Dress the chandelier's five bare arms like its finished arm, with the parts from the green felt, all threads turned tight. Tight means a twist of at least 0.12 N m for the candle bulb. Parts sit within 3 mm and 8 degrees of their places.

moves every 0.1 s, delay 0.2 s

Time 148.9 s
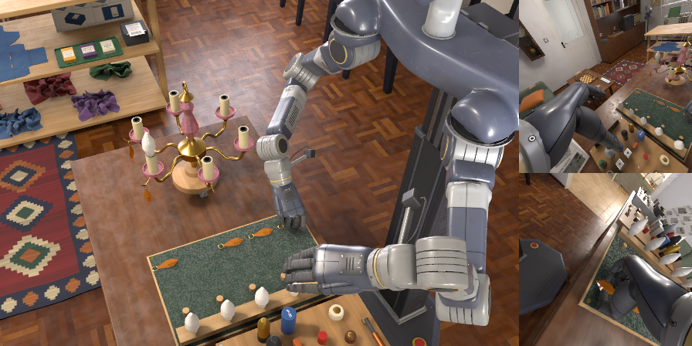C546 R522806495500600500541500409008t518530606i518563607m506544564r491541557l479541552e530744590 L526698382487591540599516495096t515512623i521394624m504394625r487393622l472396602e592720383

R496467526507495507500t500506498i501494498r500500499l500501500e493481514
R495471533509492510500m500500499l500501499e493477516
R494475536510491511500t501507497m500500498
R494478537510491512500r500501499
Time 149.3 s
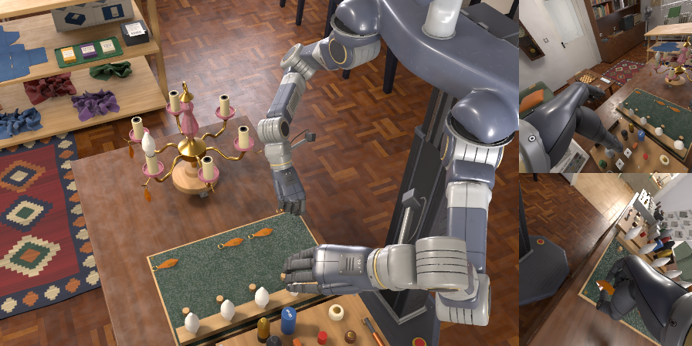C546 R520794502493600506545508411008t517531606i518562607m506545565r490542558l478541552e528738595 L526698382487591540599516495096t515512623i521394624m504394625r487393622l472396602e592720383

R494480536510491512500r500501499
R494480536510492513500
R494479537509492513500
R494480538508491513500
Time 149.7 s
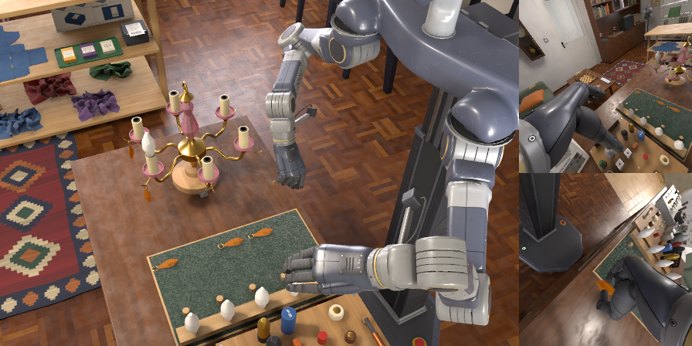C546 R516783518474595518553530421008t518531607i518562607m506545563r490543557l478542551e526726603 L526698383487591540599516495096t515512623i521394624m504394625r487393622l472396602e592720383

R491483537507492512500
R489488533506494509500
R489496522503497505500
R490502511e504488503
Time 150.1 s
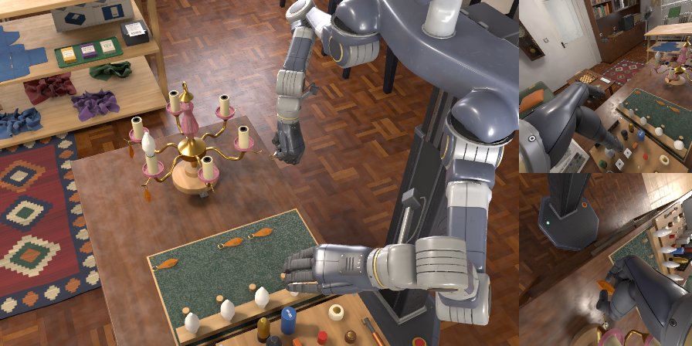C546 R512774535453585524554549432008t518531607i518562607m506545563r490543556l478542551e533711613 L526698383487591540599516495096t515512623i521394624m504394625r487393622l472396602e592720383

R494502505
hold
hold
hold
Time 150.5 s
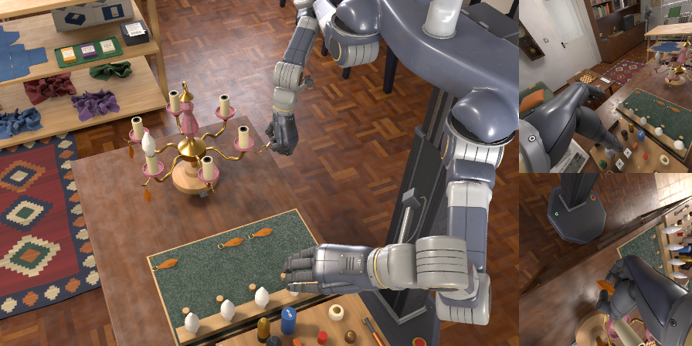C546 R507773541448582525554553435008t518531607i518562607m506545563r490543556l478542551e537704616 L526698383487591540599516495096t515512623i521394624m504394625r487393622l472396602e592720383

R501500500
hold
R500502501
R498504502
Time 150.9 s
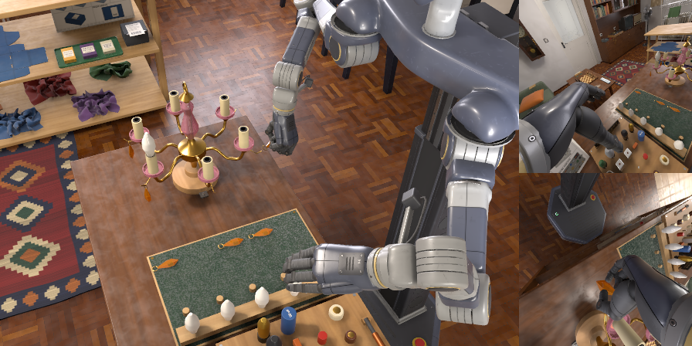C546 R507773541448582525554553435008t518531607i518562607m506545563r490543556l478542551e537704616 L526698383487591540599516495096t515512623i521394624m504394625r487393622l472396602e592720383

R498506502
R498507502
R497506502
R497505502
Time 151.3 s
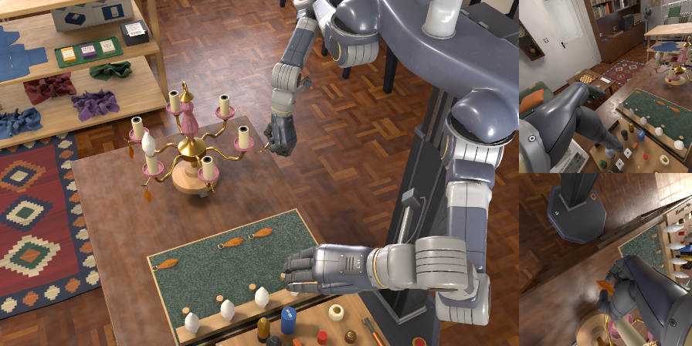C546 R506775541449582525554553435008t518531607i518562607m506545563r490543556l478542551e537705616 L526698383487591540599516495096t515512623i521394624m504394625r487393622l472396602e592720383

R497504501
R497504501
R497504501
R496503501
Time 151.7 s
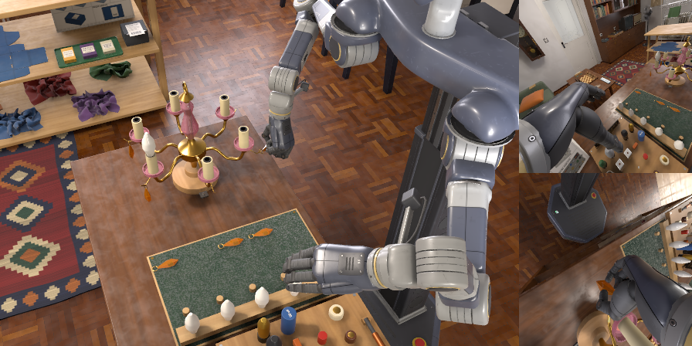C546 R505778542448582525554553435008t518531607i518562607m506545563r490543556l478542551e537705615 L526698383487591540599516495096t515512623i521394624m504394625r487393622l472396602e592720383

R497502501
R499501501
hold
hold
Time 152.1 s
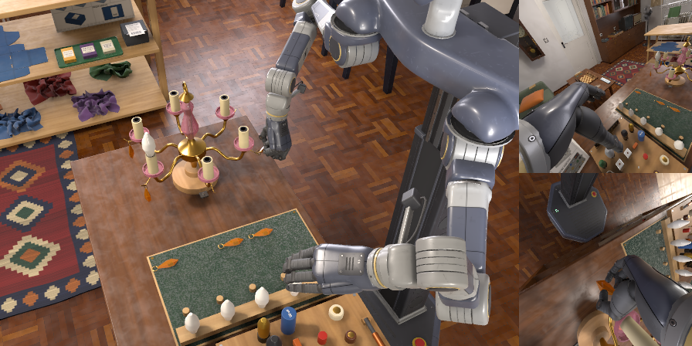C546 R503779542449582525554553435008t518531607i518562607m506545563r490543556l478542551e536706615 L526698383487591540599516495096t515512623i521394624m504394625r487393622l472396602e592720383

Rt500503499i501497499
Rt499500500i500499500
R502499501t500498500i500501500
Rt500497501i499503500
Rt500496500i499504500
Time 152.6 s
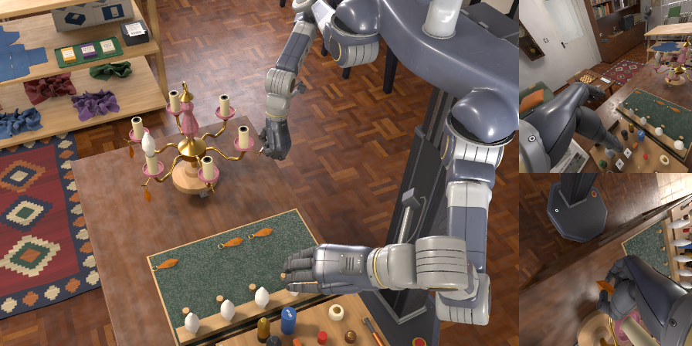C546 R503779542449582525554553435008t517530607i518562608m506545563r490543556l478542551e536706615 L526698383487591540599516495096t515512623i521394624m504394625r487393622l472396602e592720383

Rt499493500i499508500m500499503r500499502l500499501
Rt499494499m500499506r500500504l500499504
Rm500500506r500498505l500499503
Rm500500506r500500504l501499505
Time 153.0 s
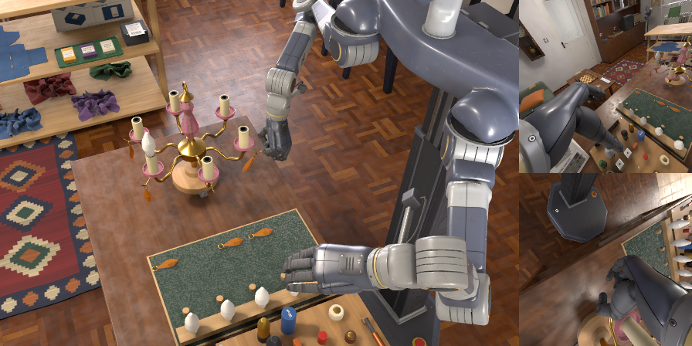C546 R503779542449582525554553435018t517524607i517569608m506544565r490542558l478541552e536706615 L526698383487591540599516495096t515512623i521394624m504394625r487393622l472396602e592720383

Ri500501500m500500505r500500502
Rr500500502l501499504
R501499500m500500502r500500502l500500502
R503497500
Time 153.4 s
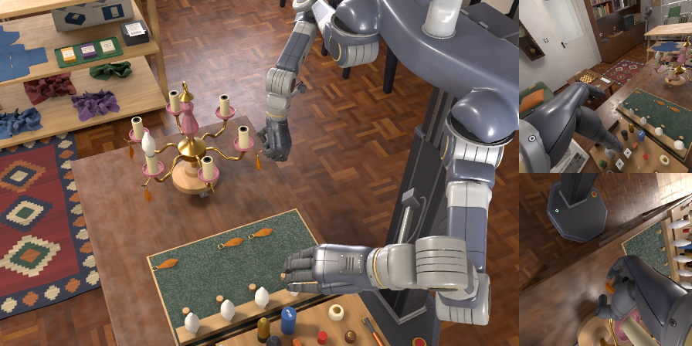C546 R503779542449582525554553435021t516522606i517572608m506544573r490542562l479540557e536706615 L526698383487591540599516495096t515512623i521394624m504394625r487393622l472396602e592720383

R507495501r500499501l500500501e498491501
R512491502t500502500i500498500r500498502e498481503
R516487502t500504499i500496499m500500498r500499500l501500499e499476503
R514487495t500501500i500499500m499500500r500499501l501500500e491484499
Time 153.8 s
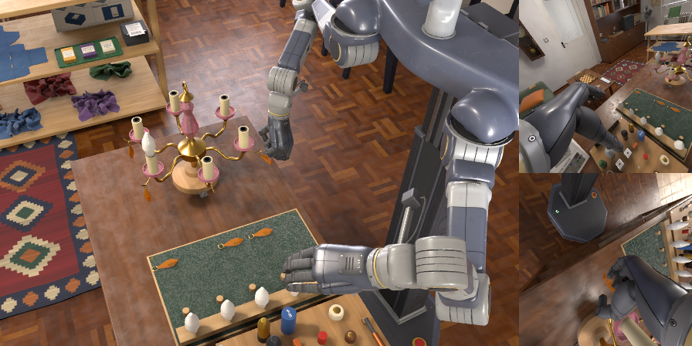C546 R505778543449582525554553435021t516522606i517572608m506544574r490541565l478539559e536704616 L526698383487591540599516495096t515512623i521394624m504394625r487393622l472396602e592720383

R508490483m500500501r500500501e475502491
R500493471497502499500l500500501
R495496460493507497500
R492499455490510496500
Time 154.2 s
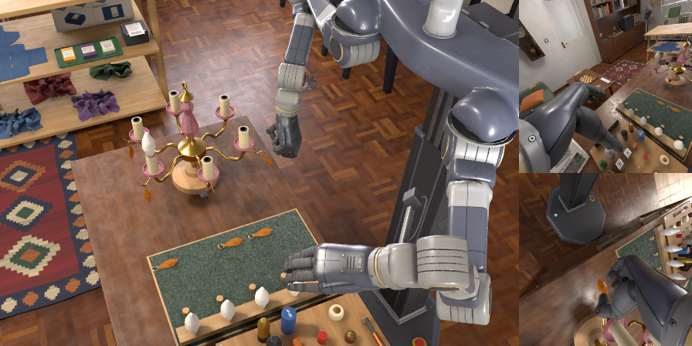C546 R509773537449582524554553434019t516523606i517570608m506544574r490540566l479539559e531698615 L527698383487591540598516495096t515512623i521394624m504394625r487393622l472396602e592720383

R492503455488511495500
R493509458487511496500
R493514461486511497500
R493518463486511498500
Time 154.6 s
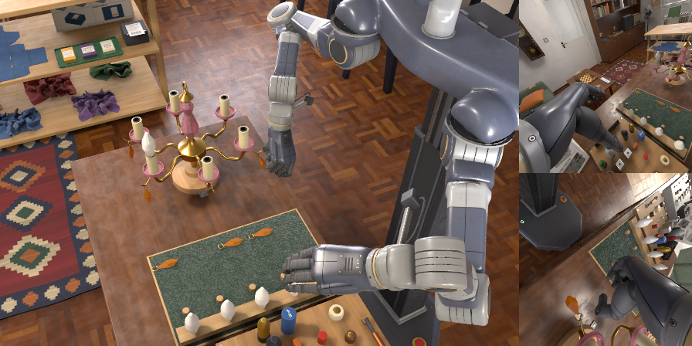C546 R506774517458589518546538420019t516523606i517571608m506544574r490540566l479539560e518712605 L526698382487591540599516495096t515512623i521394624m504394625r487393622l472396602e592720383

R493522465486512499500
R494526467486512500500
R494530467486511500500
R495531470487510501500
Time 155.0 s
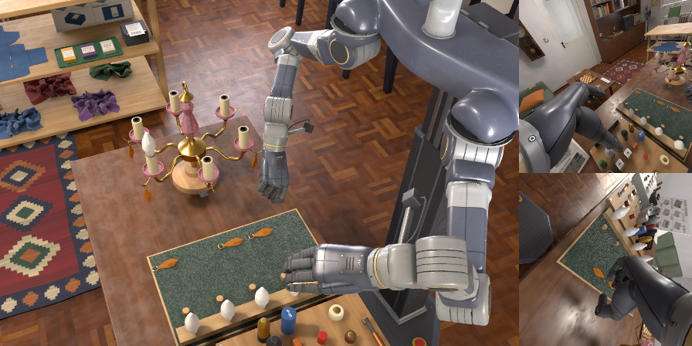C546 R503783500464593507531518407019t516523606i517571608m506544574r490540566l479539560e519728598 L526698382487591540599516495096t515512623i521394624m504394625r487393622l472396602e592720383

R496531476489509502500
R498527484492506502500
R499519492
R500511498
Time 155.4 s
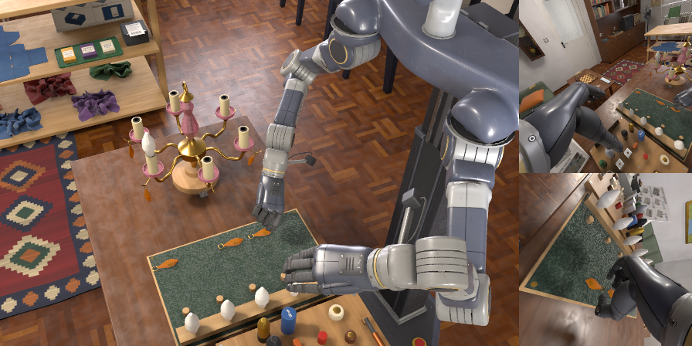C546 R501797487464593496516502401019t516523606i517571608m506544574r490540566l479539560e528742591 L526698382487591540599516495096t515512623i521394624m504394625r487393622l472396602e592720383

hold
R500501501
hold
hold
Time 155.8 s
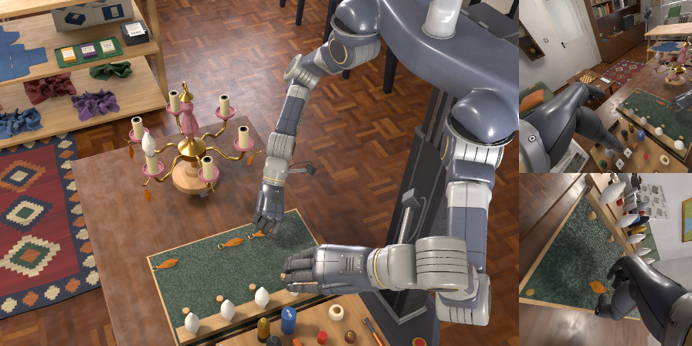C546 R501801486463593495515500401019t516523606i517571608m506544574r490540566l479539560e530745589 L526698382487591540599516495096t515512623i521394624m504394625r487393622l472396602e592720383

R501499501
R501502501
R501507501
R500511501
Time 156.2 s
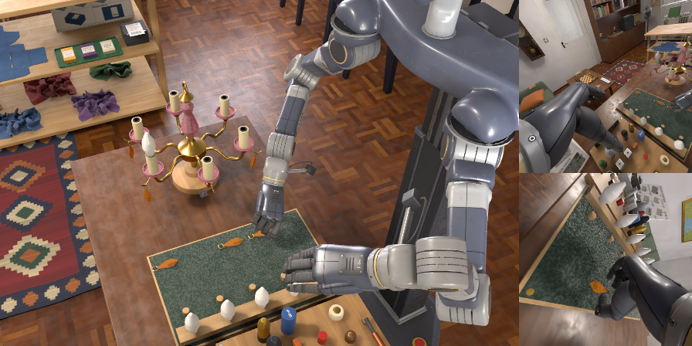C546 R501801486463593494515500401019t516523606i517571608m506544574r490540566l479539560e530745589 L526698382487591540599516495096t515512623i521394624m504394625r487393622l472396602e592720383

R500512502
R501509501
R501505501
hold
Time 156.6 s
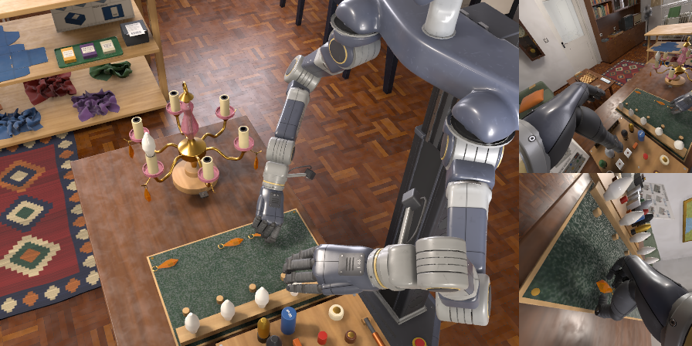C546 R501806486463593495515500401019t516523606i517571608m506544574r490540566l479539560e531746589 L526698382487591540599516495096t515512623i521394624m504394625r487393622l472396602e592720383

hold
Rt501507500i501493500
R500500501t501505500i500499500
Rt500503499i500497499m500500498r500500498l500500499
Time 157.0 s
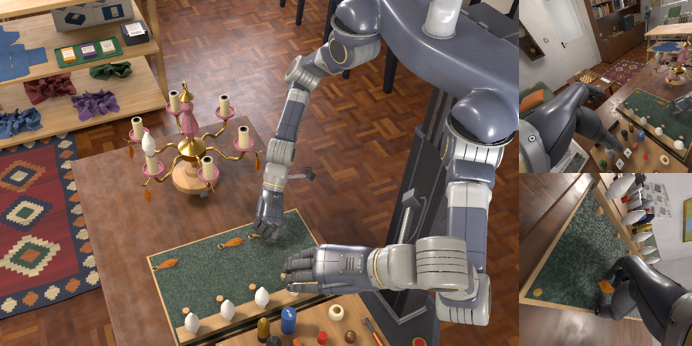C546 R501806486463593494515500401019t516523606i517570608m506544574r490540566l479539560e531746589 L526698382487591540599516495096t515512623i521394624m504394625r487393622l472396602e592720383

Rt500504498i500496498m500500497r500500497l500500497
Rt500504498i501495498m500500497r500500497l501500497
R501500501t501504499i501495499m500500497r500500497
Rt501504499m500500497r500500497l501501498
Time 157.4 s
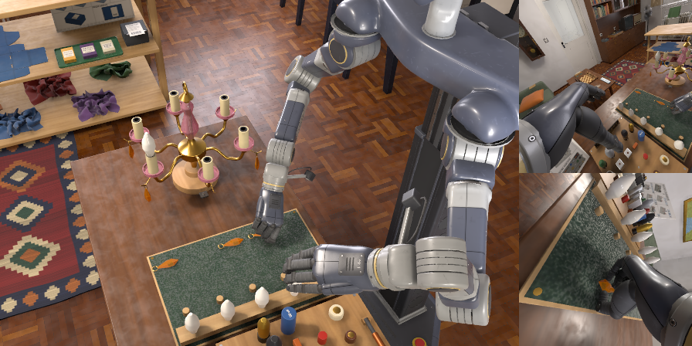C546 R501806486463593494515500401010t517529605i518565606m507544572r490540564l479539558e531746589 L526698382487591540599516495096t515512623i521394624m504394625r487393622l472396602e592720383

Ri501495499m500500497r500500497l500500498
Rt501505499m500500497r500500497l500500498
Ri500494498m500500497r500500497l500500498
Rm500500497l500501498
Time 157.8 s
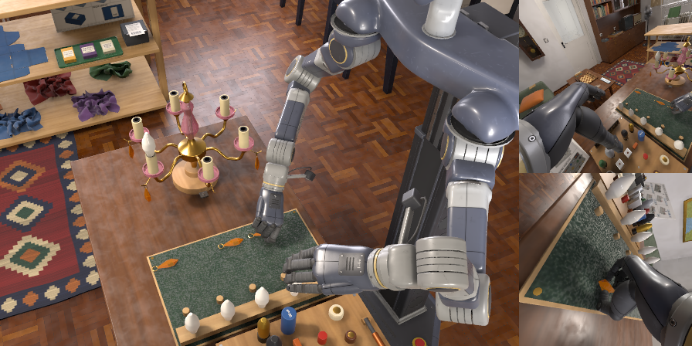C546 R501806486463593494515500401009t517530605i518565607m507544568r490540560l479540555e531746589 L526698382487591540599516495096t515512623i521394624m504394625r487393622l472396602e592720383

hold
Ri501494498m500500497r500501498l500501498
R500498501e502501499
R500491501e501501500
R500482501500501501500m500501499r499501499l500501499
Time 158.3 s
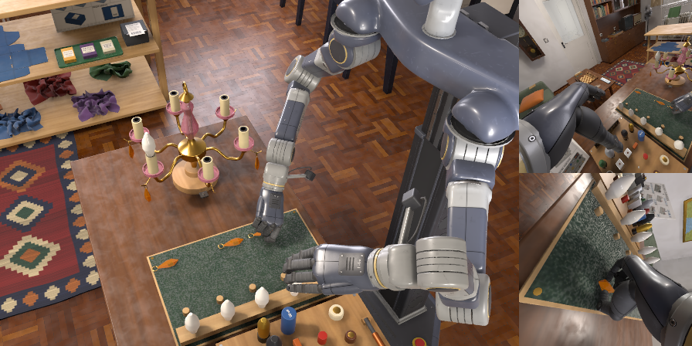C546 R501806486463593494515500401009t517530606i518564607m507544564r490540558l479541553e531746589 L526698382487591540599516495096t515512623i521394624m504394625r487393622l472396602e592720383

R498476501501502502500t501506498
R494474501502504505500t500504499i500498499m500501500r499502500
R491476502504507509500t500503499i500498500m500500502r500501501l501499501
R487478503506510513500m500499503r500500502l501499502
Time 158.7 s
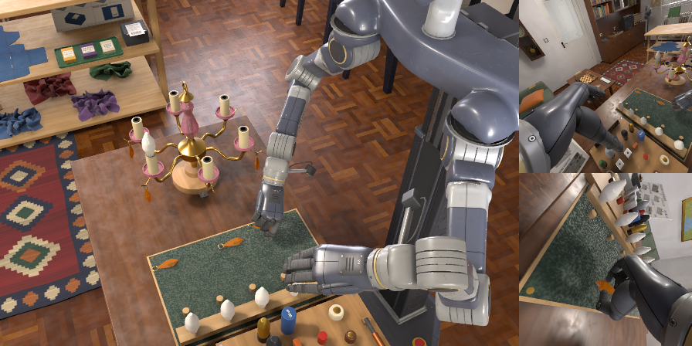C546 R500799486461592496514501401009t518530606i518563607m507545562r490542556l478542551e532746589 L526698382487591540599516495096t515512623i521394624m504394625r487393622l472396602e592720383

R485480503508511514500i500497499
R484482503508511513500t501504498i501496498
R483483502508511513500t500504498m500500499r500500499
R483484502509511513500l500500499e511518469
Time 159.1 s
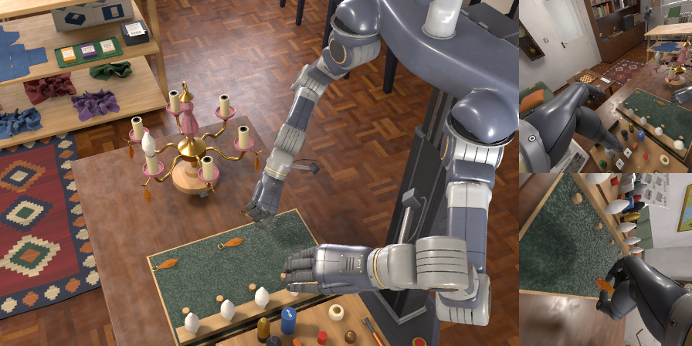C546 R494789487446584509500511401008t518531606i518564608m507544565r490542558l479541553e536752583 L526698382487591540599516495096t515512623i521394624m504394625r487393622l472396602e592720383

R483483502510511513500m500501499r500501499e513518466
R483484504510510512500t500505498i501495497m500501499r500501499e513515467
R482488507509509511500i501494497r500501499l500501499e513512472
R484493509507507508500i501495497m500500499
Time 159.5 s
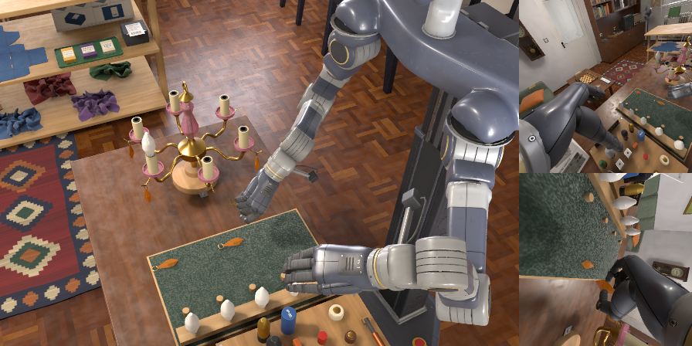C546 R485781489435570530480522405008t518531606i518564608m507544564r490542557l478541552e541760570 L526698382487591540599516495096t515512623i521394624m504394625r487393622l472396602e592720383

R489499511503503504500
R494503510t500503499i501496499
Rt500502499i500498499m500500501l501499501
R500500502m500500502r500499501
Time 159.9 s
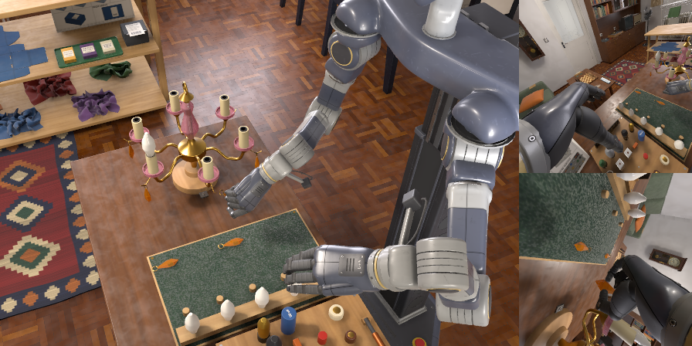C546 R478778493431558543467528410008t518531606i518564607m507545563r490543556l478542551e544763563 L526698382487591540599516495096t515512623i521394624m504394625r487393622l472396602e592720383

Rm500499503r500499502l501499502
Rr500499502
hold
hold
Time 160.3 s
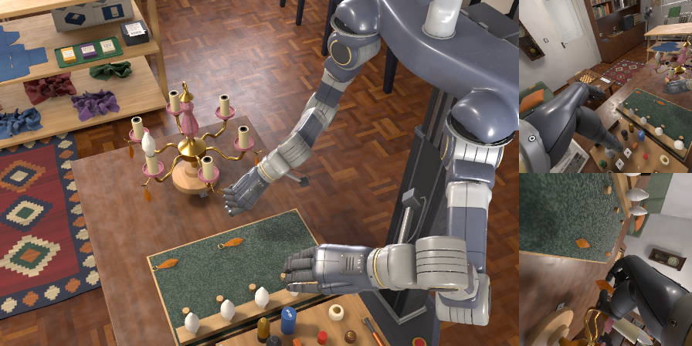C546 R477778494431558543467528410008t518531606i518564607m507544565r490542558l479541552e543762565 L526698382487591540599516495096t515512623i521394624m504394625r487393622l472396602e592720383

R499503502
R496505503
R495506504
R495505504
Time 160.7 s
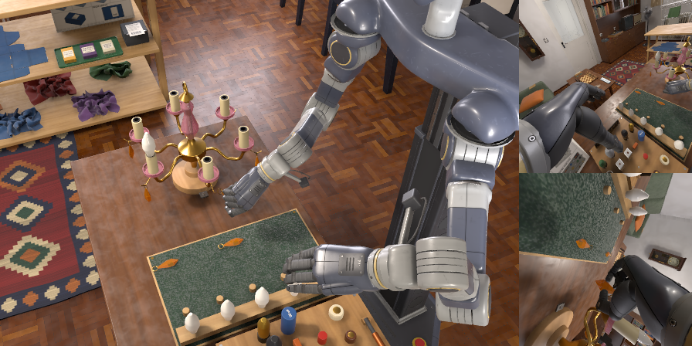C546 R477779494431558543467528410008t518531606i518564607m507544566r490542559l479541553e543762565 L526698382487591540599516495096t515512623i521394624m504394625r487393622l472396602e592720383

R496505504
R496504504
R498503504
R499503505
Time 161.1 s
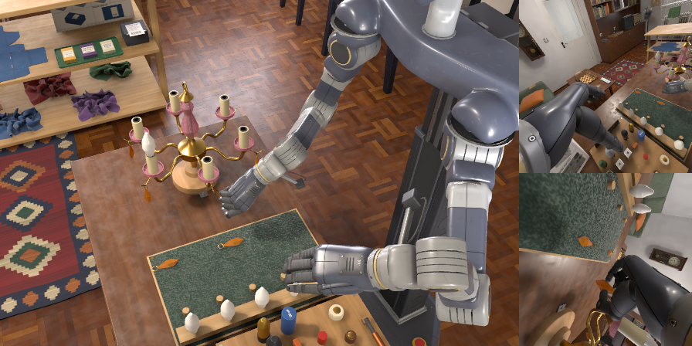C546 R475781495431558543467528410008t518531606i518564607m507544566r490542559l479541553e542761567 L526698382487591540599516495096t515512623i521394624m504394625r487393622l472396602e592720383

R499503506
R499503506
R500502504
R500501502
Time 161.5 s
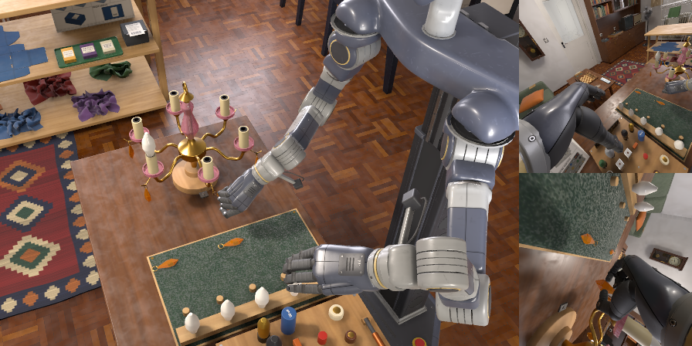C546 R474783497431558543467528410008t518531606i518564607m507544566r490542559l479541553e541760569 L526698382487591540599516495096t515512623i521394624m504394625r487393622l472396602e592720383

hold
hold
Rt499501499m500500501
Rt500501500i500499500
R501499501t500499500i500501500m500500499
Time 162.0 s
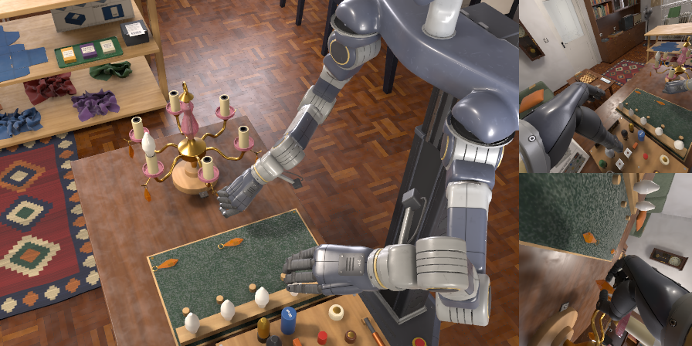C546 R473784497431558543468528410008t518531606i518564607m507544566r490542559l479541553e541759570 L526698382487591540599516495096t515512623i521394624m504394625r487393622l472396602e592720383

Rt500498500i500502500m500500499
Rt500496500i500504500
Rt499492502i499507500m500500502r500500501l500500501
Rt499493500m500500505r500499504l500498503
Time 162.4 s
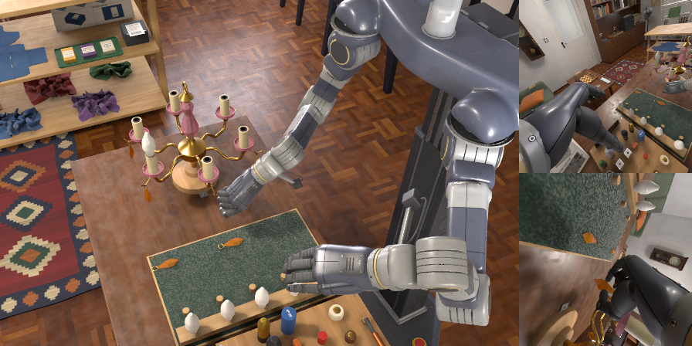C546 R473783497431558543468528410009t518530606i518565607m507544566r490542559l479541553e541760570 L526698382487591540599516495096t515512623i521394624m504394625r487393622l472396602e592720383

Rm500500506r500499505
R501500501m500500505r500499505l501498503
Rm500500503r500499503l500500502
Rm500500502r500500502l500500502
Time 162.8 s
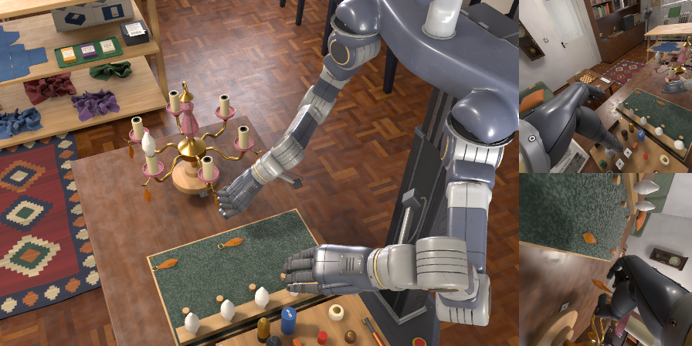C546 R473783497431558543468528410020t517522606i517571607m507544570r490541562l478539556e541760570 L526698382487591540599516495096t515512623i521394624m504394625r487393622l472396602e592720383

R501499501
R502499501l501500502
R506499499
R510498497
